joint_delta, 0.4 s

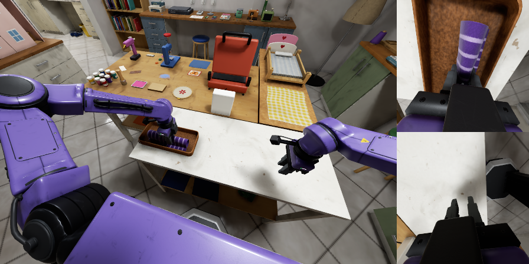R joints 144 52 35 127 88 79 -59, 402 -225 114, 0 0 -100, -100 -2 0, 24. L joints 130 56 32 118 -61 -71 -19, 437 274 32, 1 1 -100, -100 -3 -1, 27. Torso joints 669. Base. Camera 120 22 597, 57 18 -80, 31 -95 0

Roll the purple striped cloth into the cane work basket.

R499498501498501501499500 L492499499496500504495514 B500500500
